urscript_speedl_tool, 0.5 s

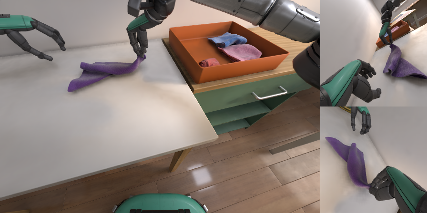R -75 228 418, -4 100 3, -80 -5 60, 0, tips 15 40 124, 16 57 125, 4 52 126, -13 48 122, -27 50 109. L -363 204 386, 28 94 22, -72 35 -59, 41, tips 15 -18 124, 21 -74 125, 4 -74 125, -12 -75 121, -28 -77 109. Base. Head 0 32. Camera 1087, 0 80 59, 100 0 0

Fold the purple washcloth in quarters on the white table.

speedl(in_tool([0.000, 0.000, 0.000, 0.00, 0.00, 0.00]), a=5) # right
rq_move(255) # right
set_thumb([0.000, 0.000, 0.000]) # right
set_index([0.000, 0.000, 0.000]) # right
set_middle([0.000, 0.000, 0.000]) # right
set_ring([0.000, 0.000, 0.000]) # right
set_little([0.000, 0.000, 0.000]) # right
speedl(in_tool([-0.006, 0.003, 0.033, 0.36, 0.09, 0.19]), a=5) # left
rq_move(148) # left
set_thumb([-0.002, 0.005, 0.001]) # left
set_index([0.000, -0.003, 0.000]) # left
set_middle([0.000, 0.000, 0.000]) # left
set_ring([0.000, 0.000, 0.000]) # left
set_little([0.000, 0.000, 0.000]) # left
set_base([0.000, 0.000, 0.000])
set_head([0.00, 0.00])
